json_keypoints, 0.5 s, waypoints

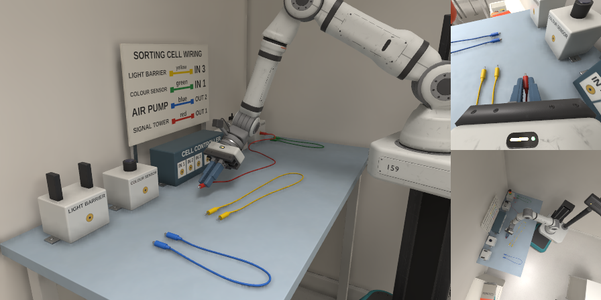R 473 -425 48, 78 6 -62, 8 -100 0, 11. Base. Camera 1032 271 406, -65 -71 -29, -74 67 -1
{"arm": {"points": [380.0, -432.1, 122.5, 472.2, -409.3, 47.5, 474.7, -440.1, 47.6]}, "base": [0.0, 0.0, 0.000]}

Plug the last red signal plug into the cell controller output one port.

{"arm": {"points": [318.1, -425.3, 125.9, 404.3, -462.8, 50.7, 394.4, -480.2, 50.7]}, "base": [0.1, 0.0, 0.000]}
